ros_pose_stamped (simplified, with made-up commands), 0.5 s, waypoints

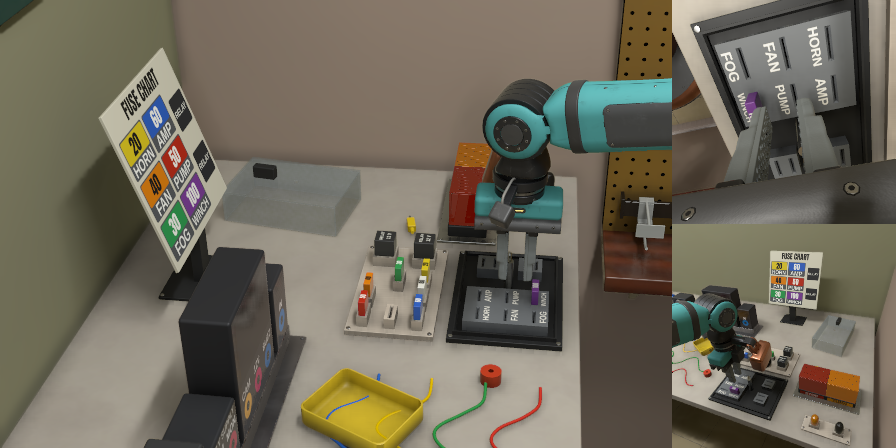R 492 -67 76, 0 -1 -100, 99 12 0, 22. Base. Camera 334 1137 864, 28 -81 -51, -95 -30 -4
pose: {position: {x: 0.4917, y: -0.0670, z: 0.0755}, orientation: {x: 0.665, y: 0.747, z: -0.002, w: 0.003}}
gripper: {position: 0.0219}
base: {forward: 0.0000, left: 0.0000, turn_left: 0.000}

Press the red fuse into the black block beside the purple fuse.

pose: {position: {x: 0.6774, y: 0.0020, z: 0.0749}, orientation: {x: 0.665, y: 0.747, z: -0.002, w: 0.002}}
